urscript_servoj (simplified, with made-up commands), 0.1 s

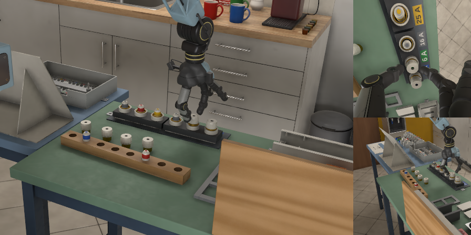R joints 7 70 -4 72 6 33 -3, 873 -128 87, 8 -2 -100, 98 -16 8, 40, tips 0 -33 176, 30 124 157, 0 30 178, -30 125 157. Torso joints 786. Camera -410 -792 742, 79 45 -43, 51 -86 5
servoj([0.1180, 1.2298, -0.0625, 1.2583, 0.0966, 0.5727, -0.0576])
rq_move(189)
set_thumb([0.000, -0.033, 0.176])
set_index([0.030, 0.124, 0.157])
set_middle([0.000, 0.030, 0.178])
set_ring([-0.030, 0.125, 0.157])
set_torso([0.786])

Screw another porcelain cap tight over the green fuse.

servoj([0.2024, 1.2334, 0.0592, 1.2492, -0.0430, 0.5827, -0.4192])
set_index([0.030, 0.124, 0.158])
